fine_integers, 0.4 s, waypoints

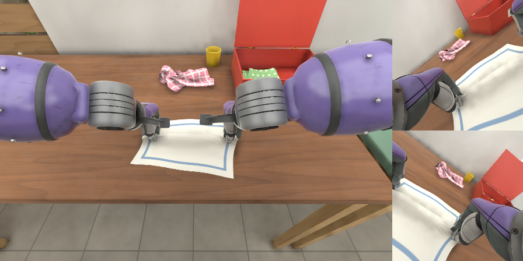R 509 -87 47, 0 0 -100, 100 -4 0, 0, tips 15 33 125, 21 47 124, 4 48 125, -13 47 121. L 520 117 30, -1 0 -100, -100 4 1, 0, tips 15 -40 123, 21 -55 125, 4 -55 125, -13 -51 122. Base. Head 0 49. Camera 191 0 426, 66 0 -75, 0 -100 0
50869,-8712,4665,22670,21711,23,0,1472,3269,12459,2106,4673,12439,405,4763,12471,-1278,4736,12121,52035,11686,3030,21717,-22645,-50,12,1505,-3991,12327,2106,-5543,12522,436,-5463,12496,-1289,-5070,12209,0,0,0,-5,8510

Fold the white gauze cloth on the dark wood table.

50879,-8699,5099,22669,21710,26,47,1616,4762,12038,2003,4007,12156,440,4418,12291,-1275,4718,12112,52070,11722,4822,21759,-22687,40,0,1625,-4922,11994,2058,-4923,12305,451,-5151,12368,-1282,-5134,12191,26,-27,-2,-1,8508
